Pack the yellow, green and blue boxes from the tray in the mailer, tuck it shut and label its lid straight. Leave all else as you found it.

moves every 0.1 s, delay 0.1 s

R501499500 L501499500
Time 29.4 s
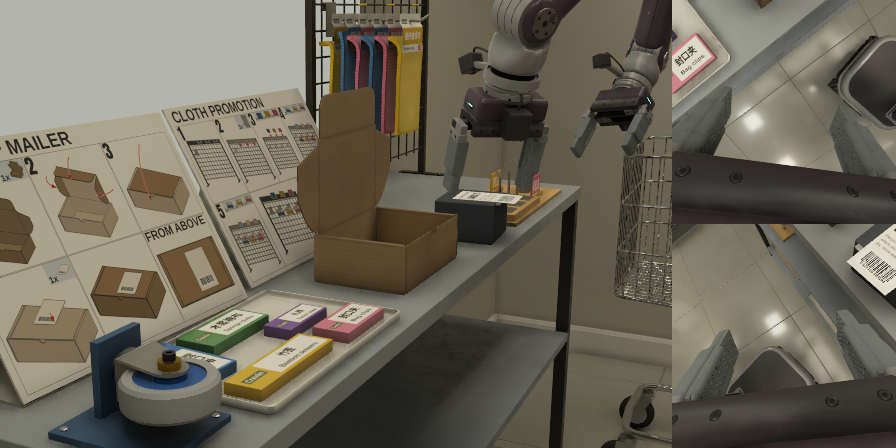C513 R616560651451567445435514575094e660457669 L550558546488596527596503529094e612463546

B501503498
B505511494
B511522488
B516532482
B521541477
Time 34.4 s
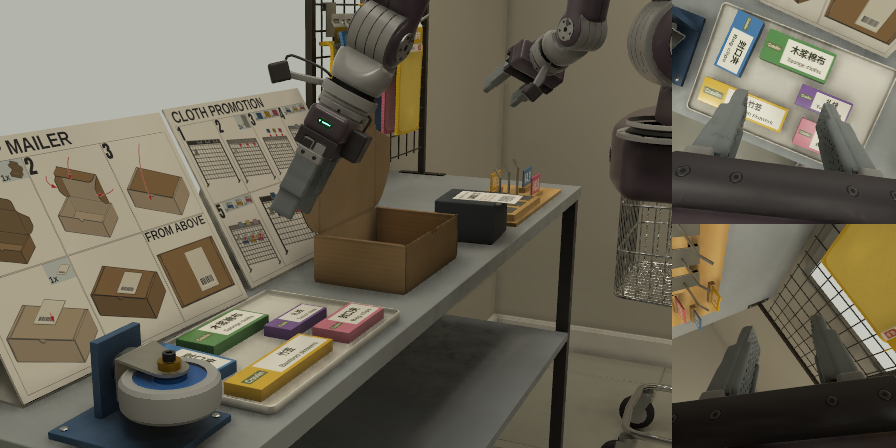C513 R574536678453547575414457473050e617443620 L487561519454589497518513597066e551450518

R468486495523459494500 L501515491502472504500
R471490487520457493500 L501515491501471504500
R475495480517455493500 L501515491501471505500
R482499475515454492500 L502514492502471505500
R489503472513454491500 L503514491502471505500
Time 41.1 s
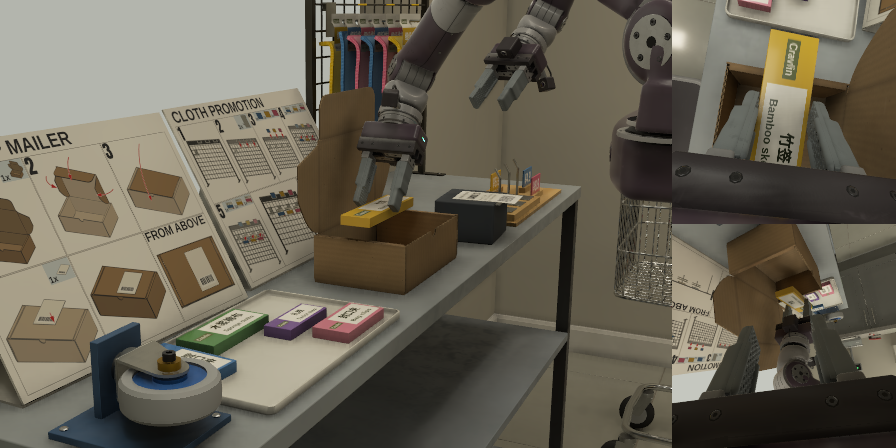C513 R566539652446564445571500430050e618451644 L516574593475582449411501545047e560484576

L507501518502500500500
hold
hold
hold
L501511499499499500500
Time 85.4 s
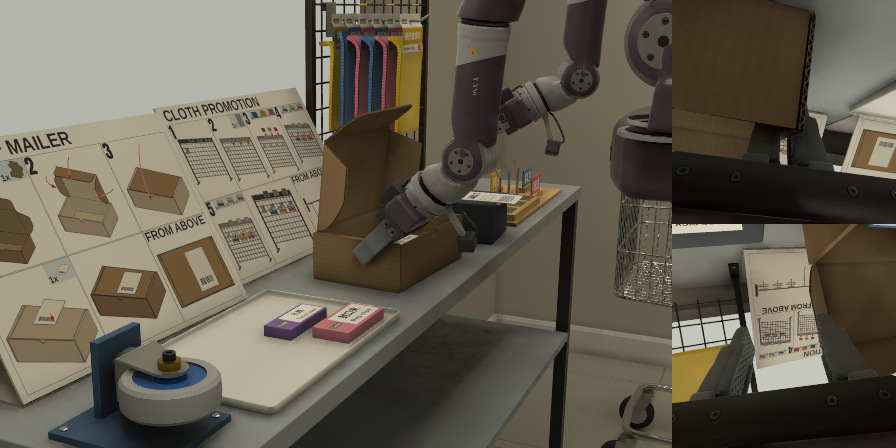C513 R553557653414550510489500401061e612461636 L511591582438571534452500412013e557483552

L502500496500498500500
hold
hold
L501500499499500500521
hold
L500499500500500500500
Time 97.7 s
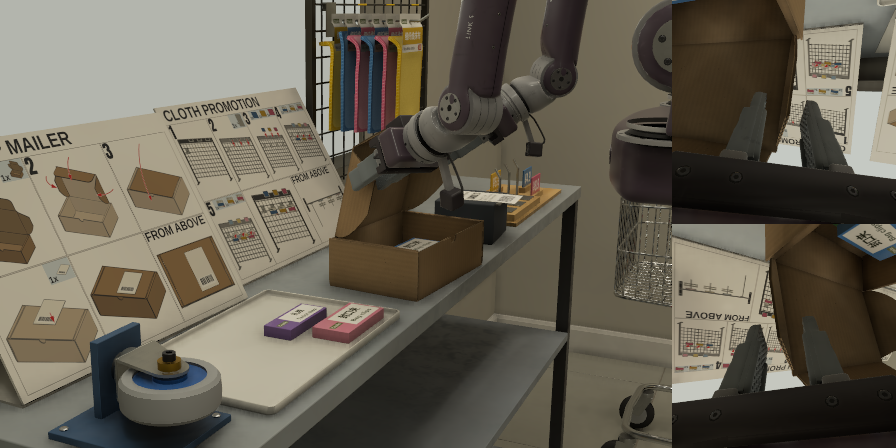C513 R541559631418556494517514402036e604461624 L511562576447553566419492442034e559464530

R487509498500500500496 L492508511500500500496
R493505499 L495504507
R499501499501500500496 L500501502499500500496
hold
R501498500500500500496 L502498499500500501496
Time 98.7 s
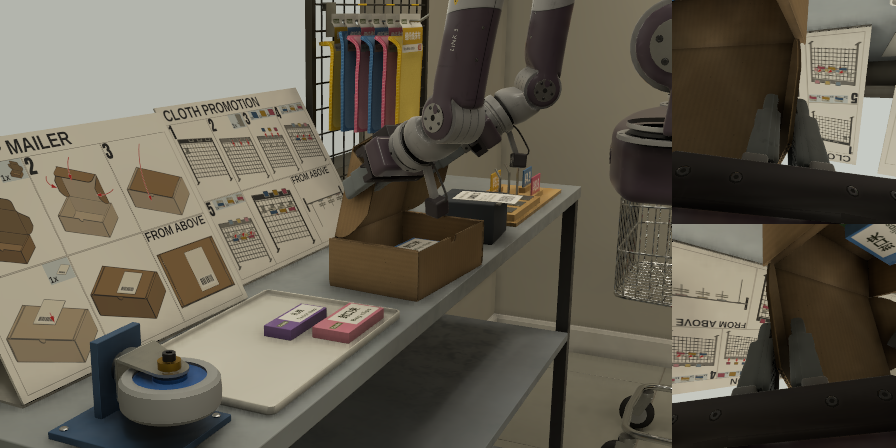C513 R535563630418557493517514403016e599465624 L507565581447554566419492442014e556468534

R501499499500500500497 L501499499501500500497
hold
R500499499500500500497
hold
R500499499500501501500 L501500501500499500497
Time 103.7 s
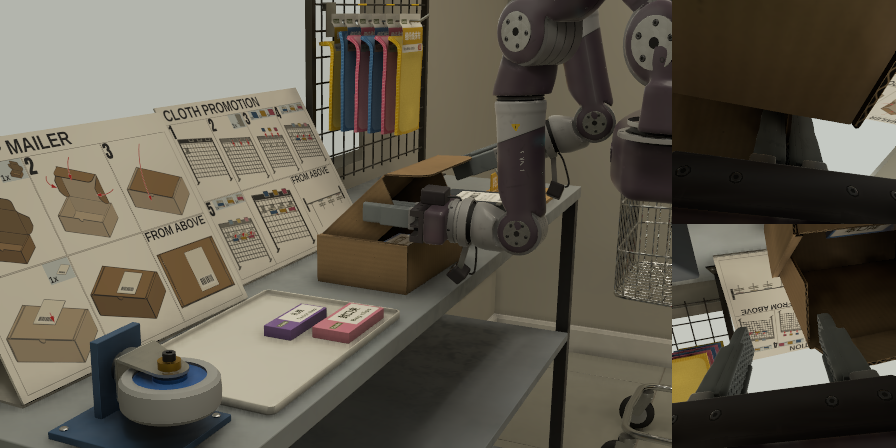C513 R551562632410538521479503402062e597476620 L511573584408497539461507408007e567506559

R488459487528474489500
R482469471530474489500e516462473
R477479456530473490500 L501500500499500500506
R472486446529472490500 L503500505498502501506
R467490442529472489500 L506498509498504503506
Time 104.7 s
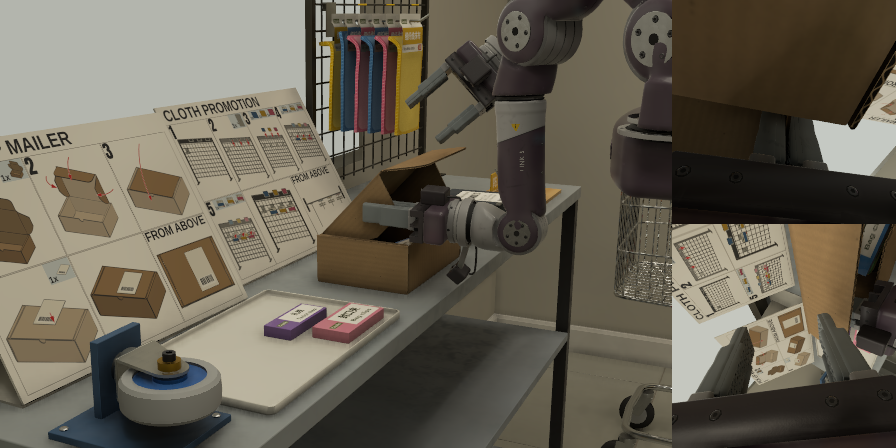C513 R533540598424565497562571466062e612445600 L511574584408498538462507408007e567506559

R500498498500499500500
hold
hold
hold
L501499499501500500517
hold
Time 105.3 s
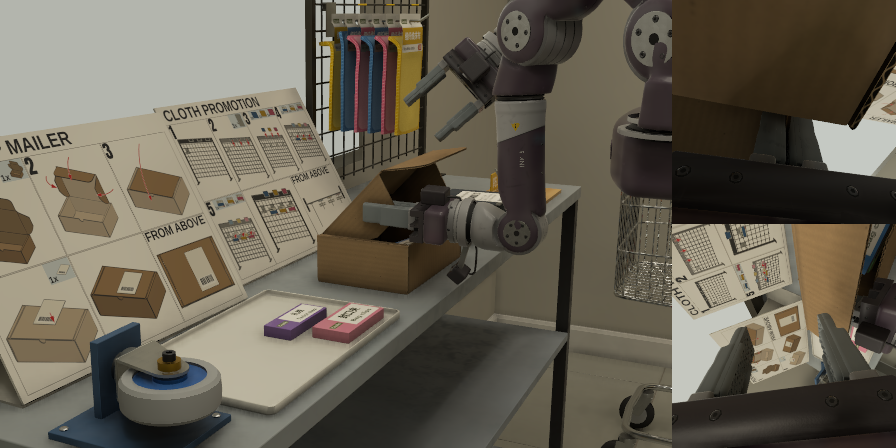C513 R532540598425566496563570467062e613444599 L511574584408498539461507408007e567506559

hold
hold
L505499498499501499500
L514499493498504498500
L521498489497507495500
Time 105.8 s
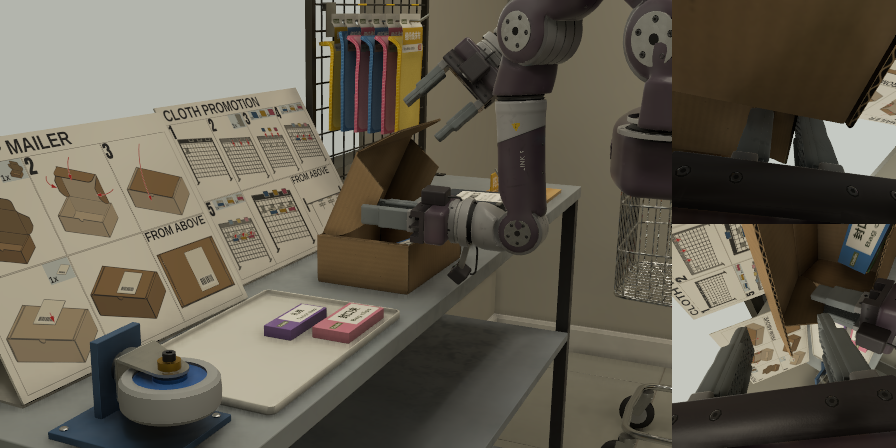C513 R532540598425566496563570467062e613444599 L512574583408499539461507408024e567506559

L525497485494510490500
L520494480490511486500
L509491475488512484500
L494489477487515485476
L480489486487521488500
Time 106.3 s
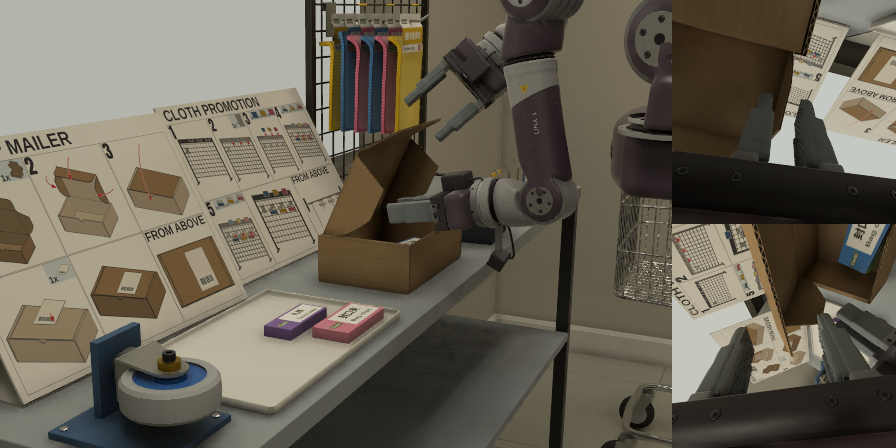C513 R533540598425566496563570467062e613444599 L522571575419524553446505416024e564490549

L467492500487528493500
Re501500500 L457495516487535497500e463478466
L453498527486539499500
R500500501 L455502531486541500500
L464506534486542500500
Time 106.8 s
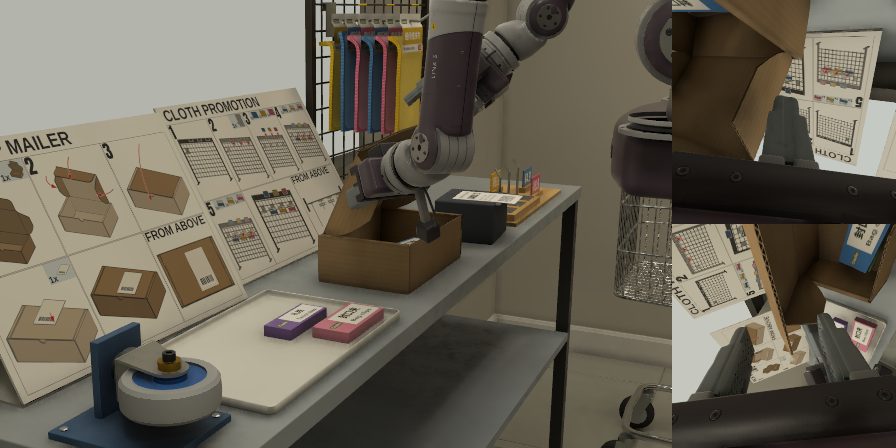C513 R532540597425566496563570467062e613444599 L504569579460547578410498456000e545475529

L474510538486541501500
L488516542486540501500
L503522545487540500500
L512524540489534500500
L516521530492524501500
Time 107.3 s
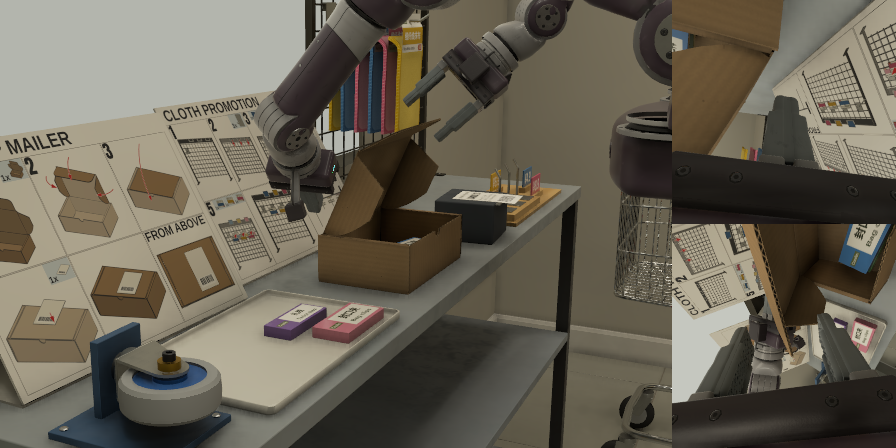C513 R532540598425566497563570467062e613444599 L493576601522566572405497532000e529491541

L513513518495514501500
L507505507498506500500
hold
hold
L500499500
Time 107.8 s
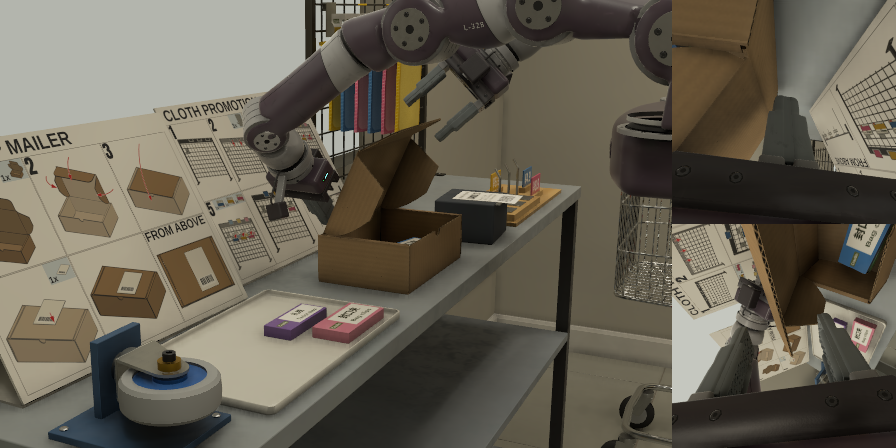C513 R532540598425566496563570467062e613444599 L498583609539572558417501555000e528505549

R501493502
R502482504
R497478507501499501500
R488482510
R480491513
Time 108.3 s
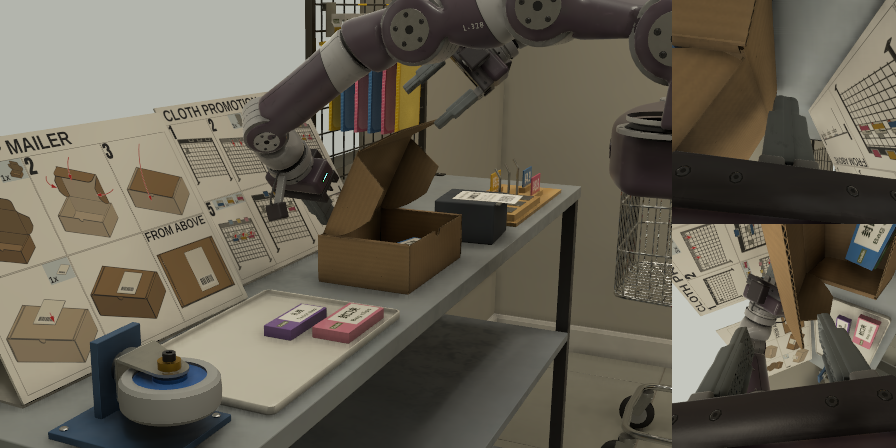C513 R532534599424565496563571468062e617442600 L498583609539571558416500555000e528505549

R476500514
R480507511
R490512506
R499513501
R505514498
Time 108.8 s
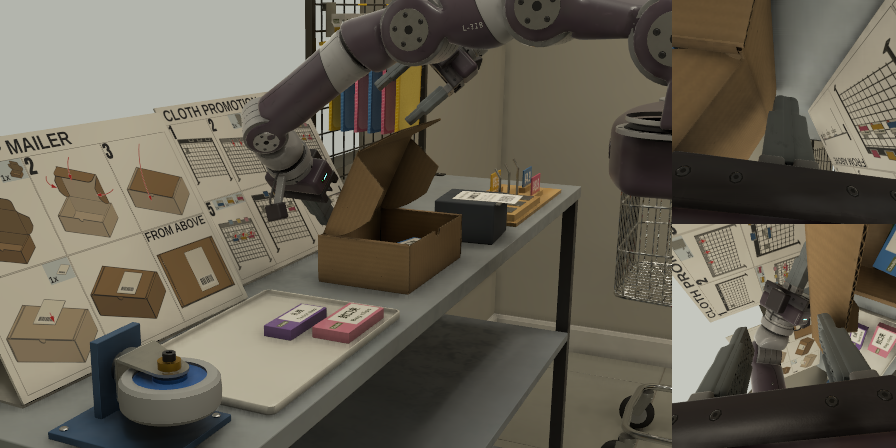C513 R522535605425566496563571468062e608444603 L497583609539571558416500555000e528505549

R507514497
R508513497
R509513496
R510513496
R511514495
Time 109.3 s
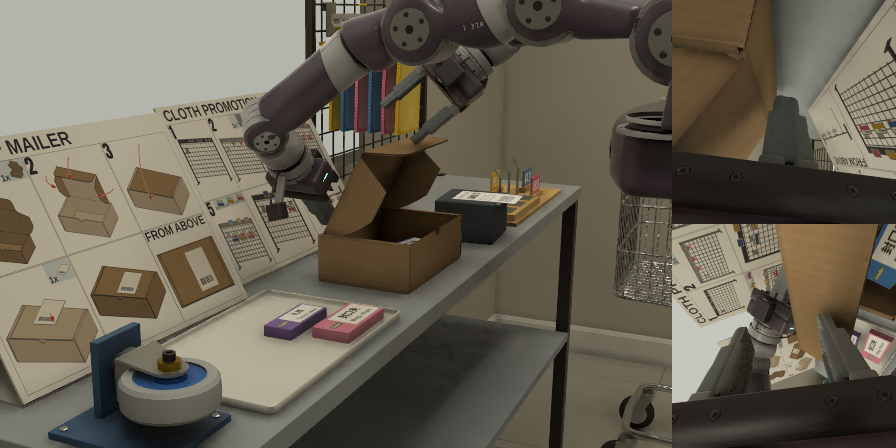C513 R524543604424565496563571468061e606448602 L498583609539571558416500555000e528505549

R511514495
R510515495 L503502501
R510517496 L505507504500500501500
R508516497 L507509506
R507516497 L507508505
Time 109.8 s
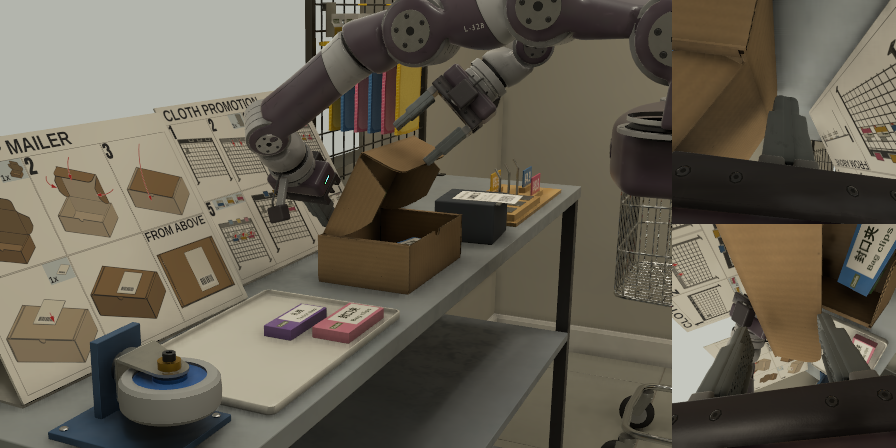C513 R529550602424565496563571468062e603452601 L498584610538572558416500555000e529506550

R505515497 L507506502
R505517498 L508504500
R503518499499500498500 L508503499
R502519499498500495500
R500519500496500493495 L503503501501500501500
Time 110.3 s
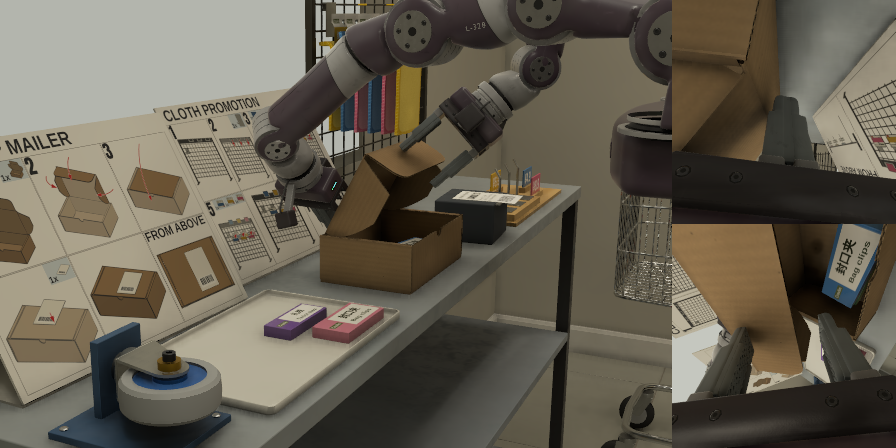C513 R531559601424565496563571468063e598457601 L501586611538572558417500555000e529506551

R496517501495500492500 L502502501
R495518502495499490489
R493519503495499489500
R495512502496500492500
R498504501
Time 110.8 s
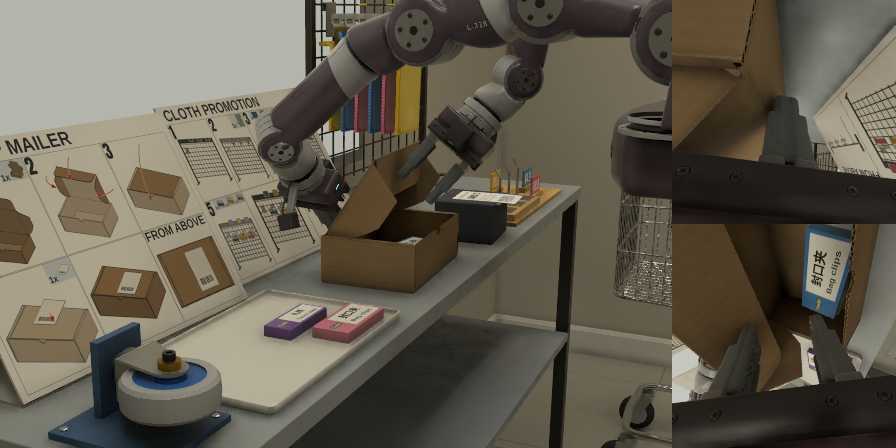C513 R530568601434575491572559464048e592461604 L502587611538572558417499555000e530506551

hold
R501499500500500499500
R500499500500500499496
hold
hold
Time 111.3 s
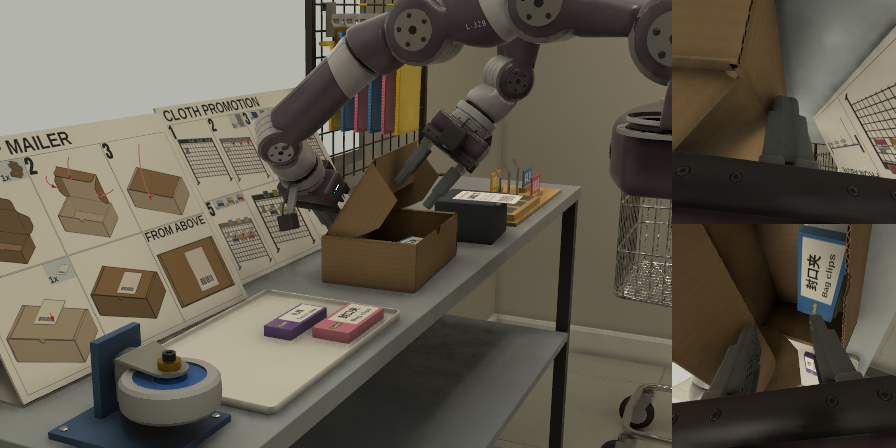C513 R529569602437577490574556463046e591461604 L502587611538572558417499555000e530506551

hold
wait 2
R507497497
R514494494
R516491493
R515490494
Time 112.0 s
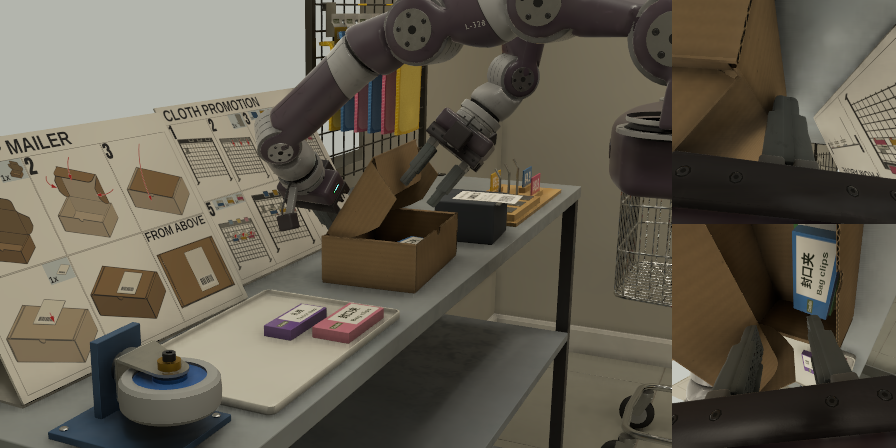C513 R532568601437577490574556462044e593460603 L502587611538572558417499556000e530505551

R513488494
R511485495
R507480497
R502477499
R496474501
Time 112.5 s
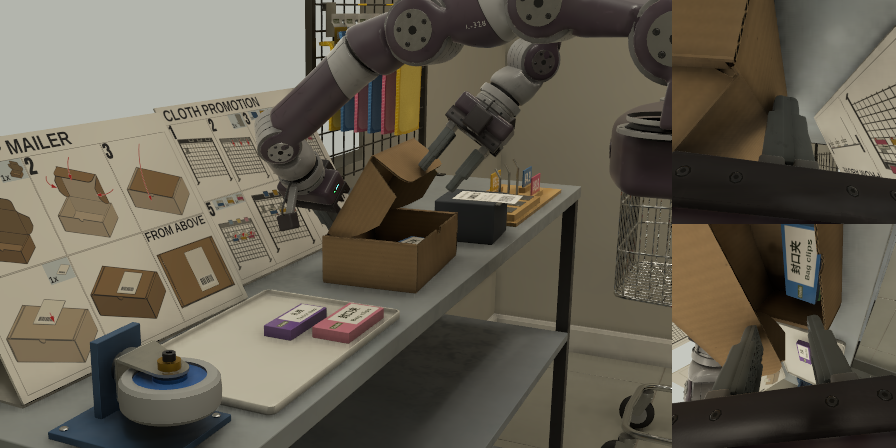C513 R538561598437577490574556462044e600453602 L502587611538572558417499556000e530506551

R492473503500499500500
R488476506500497500500
R485482508500495500516
R483486509500495500500
R484488509499495501500
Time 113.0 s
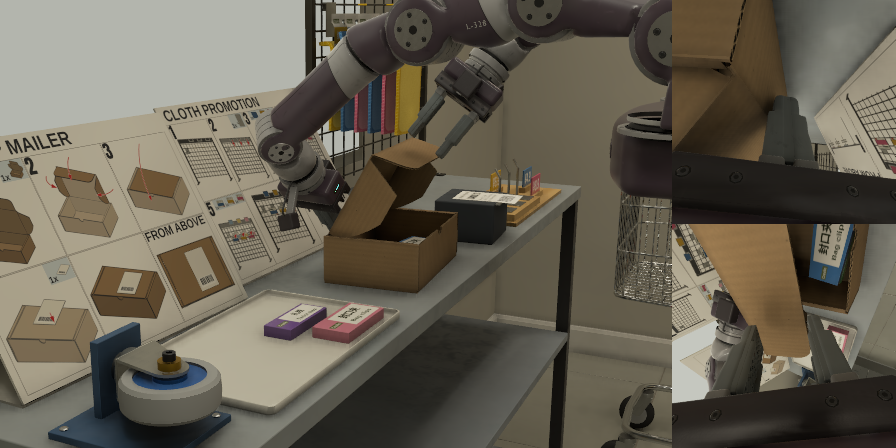C513 R533549601437577488575556466044e604445603 L502587611538572558417499556000e530506551

R491493506
hold
hold
hold
hold
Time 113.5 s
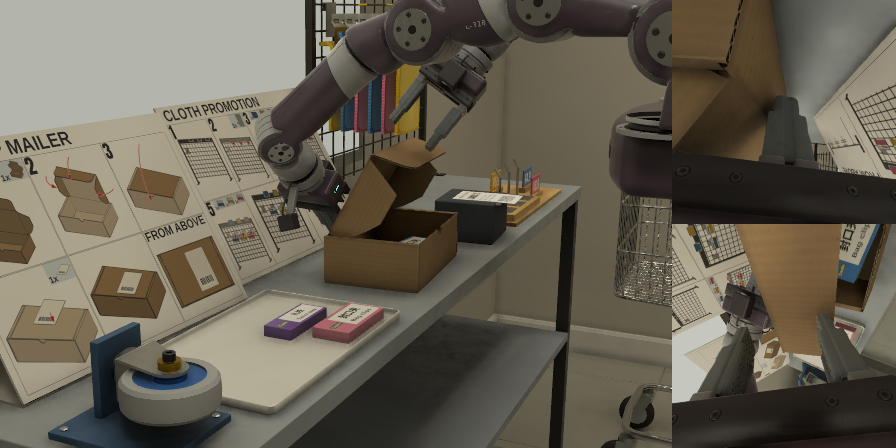C513 R529546603438577484577556469060e601444606 L502587611538572558417499555000e530505551

hold
R496503504500499500500
R492506508
R492511507500499500500
R495514504
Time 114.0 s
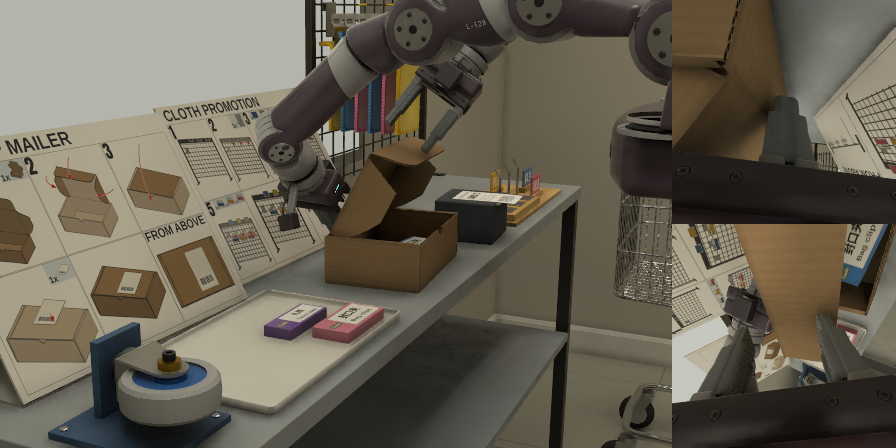C513 R527547605438577484577556469060e599446607 L502587611538572558417499555000e530505551

R498515502
R500515501501500500488
R502514500
R503512499
R503508499
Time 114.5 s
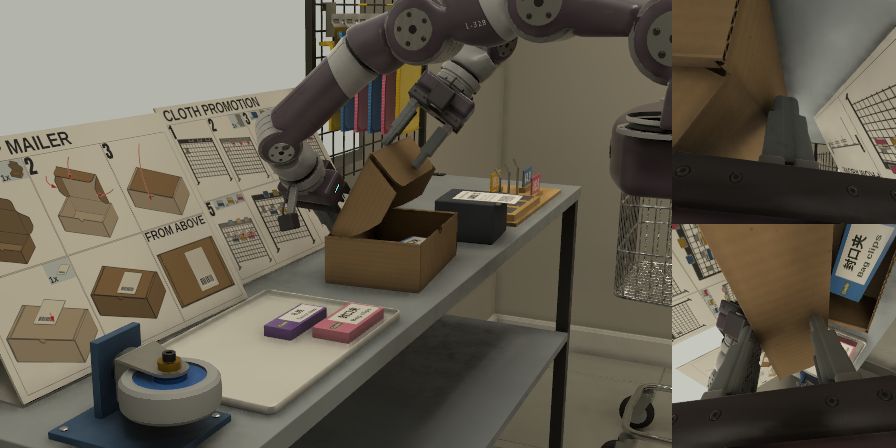C513 R525555606438577484577556470048e594451609 L502587611538572558417499555000e530505551

R503506499500500499495
hold
hold
R504505499
R507510497
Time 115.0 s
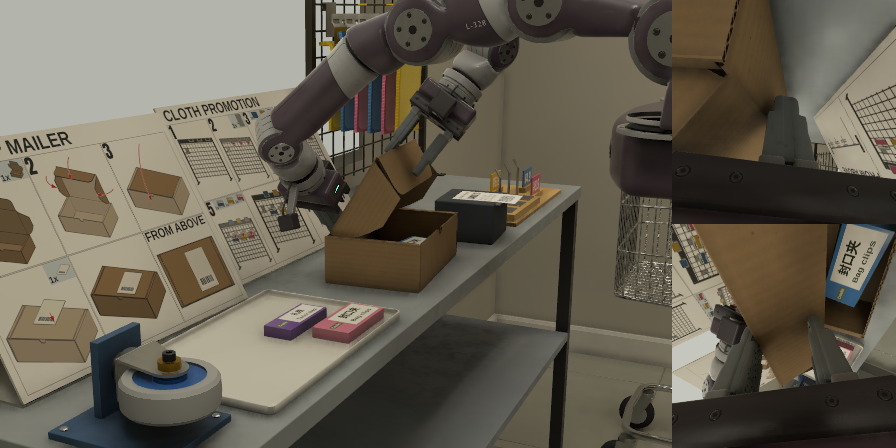C513 R525558606438577484577556470044e593453609 L502587611538572558417499555000e530505551

R508512497 L501499500
R508512497
R508513497
R507513497
R504509498500500500497
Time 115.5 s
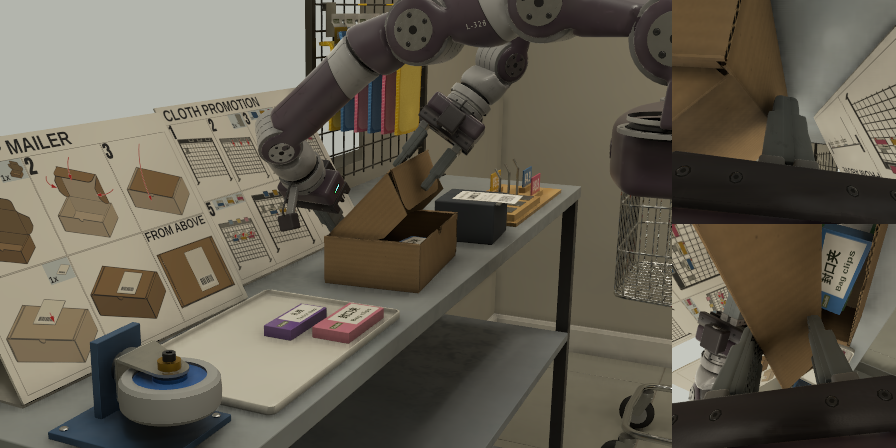C513 R529564605438577484577556470045e592457609 L502587611538572558417499555000e530506551

R502503499500500500509
hold
hold
hold
hold
R503506499
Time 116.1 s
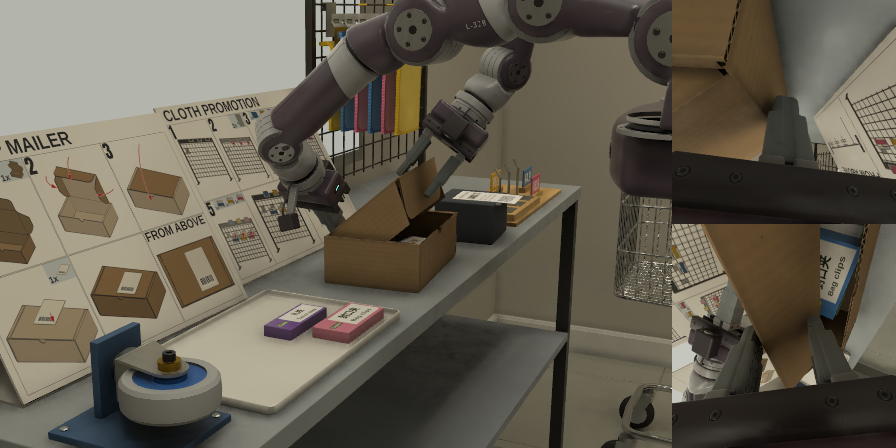C513 R530566604438577484577556470044e591458608 L502587611538572558417499555000e530505551

R505512498
R505514498
R504514498499500498500
R504513498498500495500
R505513498496500491500
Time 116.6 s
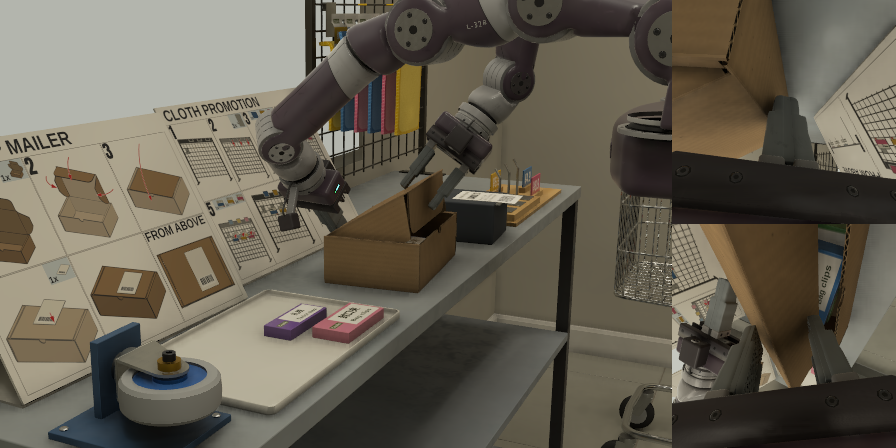C513 R531571604439577483578555470045e589462609 L502587611538572558417499555000e530506551

R507511496494500486500
R509509496493500483514
R510510496495500485500
R509512497496500489514
R509517497
